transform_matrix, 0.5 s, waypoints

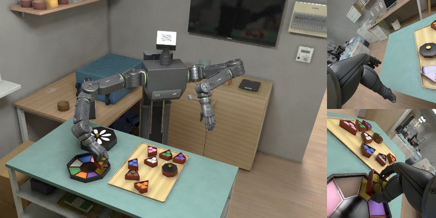R 520 -480 81, 0 0 -100, 59 81 0, 49, tips 13 9 105, 20 70 105, 5 71 105, -9 36 47, -18 35 42. L 529 91 235, 0 0 -100, -100 0 0, 81, tips 13 10 103, 18 -89 104, 3 -90 105, -11 -90 102, -24 -88 86. Base. Camera 1892 -610 1143, -83 28 -48, 29 96 6
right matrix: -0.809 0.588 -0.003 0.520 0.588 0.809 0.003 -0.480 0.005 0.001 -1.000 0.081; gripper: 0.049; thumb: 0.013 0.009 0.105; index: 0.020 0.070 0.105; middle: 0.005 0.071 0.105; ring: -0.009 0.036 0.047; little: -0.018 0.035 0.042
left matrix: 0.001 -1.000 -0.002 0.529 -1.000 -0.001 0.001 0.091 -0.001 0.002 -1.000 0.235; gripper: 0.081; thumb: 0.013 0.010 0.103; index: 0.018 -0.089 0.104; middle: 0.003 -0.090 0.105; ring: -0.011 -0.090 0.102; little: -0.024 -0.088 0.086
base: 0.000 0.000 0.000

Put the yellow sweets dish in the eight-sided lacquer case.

right matrix: -0.809 0.588 0.002 0.521 0.588 0.809 0.002 -0.480 -0.001 0.003 -1.000 0.067; gripper: 0.034; thumb: 0.014 0.028 0.102; index: 0.019 0.061 0.105; middle: 0.005 0.062 0.103; ring: -0.009 0.035 0.047
